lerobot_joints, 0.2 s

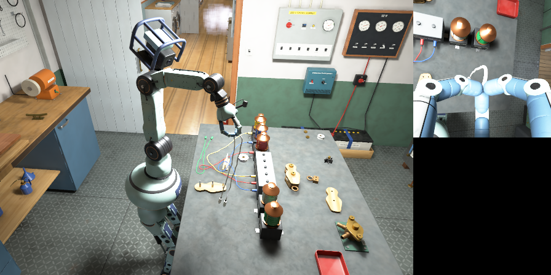R joints 23 -14 94 -1 65 89, 401 -169 504, 44 -24 -87, -37 -93 6, 2, tips 0 -8 134, 9 6 134, -8 4 134. Torso joints 309. Base. Camera 352 -1206 1196, -7 82 -57, 100 9 1
{"j1.pos": 22.8, "j2.pos": -13.6, "j3.pos": 93.8, "j4.pos": -1.1, "j5.pos": 65.1, "j6.pos": 89.0, "grip.pos": 2, "thumb_x.pos": 0.0, "thumb_y.pos": -8.0, "thumb_z.pos": 133.7, "index_x.pos": 8.6, "index_y.pos": 5.9, "index_z.pos": 134.2, "middle_x.pos": -7.6, "middle_y.pos": 4.3, "middle_z.pos": 133.9, "t1.pos": 309.3, "forward.pos": 0.0, "left.pos": 0.0, "turn_left.pos": 0.0}

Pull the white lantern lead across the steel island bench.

{"j1.pos": 22.8, "j2.pos": -13.7, "j3.pos": 93.8, "j4.pos": -1.1, "j5.pos": 65.1, "j6.pos": 89.0, "grip.pos": 0, "thumb_x.pos": 0.0, "thumb_y.pos": -1.3, "thumb_z.pos": 129.1, "index_x.pos": -1.0, "index_y.pos": -0.1, "index_z.pos": 127.0, "middle_x.pos": 1.1, "middle_y.pos": -1.1, "middle_z.pos": 127.1, "t1.pos": 309.3, "forward.pos": -0.1, "left.pos": 0.0, "turn_left.pos": 0.0}
